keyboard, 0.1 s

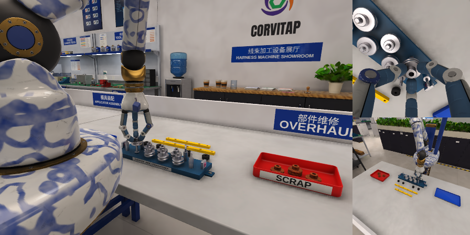R -132 216 664, 0 100 0, -96 0 28, 20, tips 0 -16 146, 17 9 147, -15 9 147. Base. Camera 1111, 0 22 98, 100 0 0

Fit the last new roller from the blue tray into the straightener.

> f5 x15
